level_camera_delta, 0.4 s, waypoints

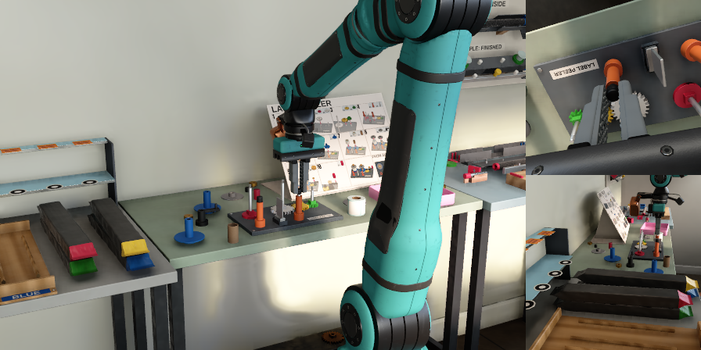R 81 480 1517, 0 100 0, -91 0 -41, 12. Camera 568, 0 28 96, 100 1 0

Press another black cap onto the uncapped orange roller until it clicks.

R500514500500500500488
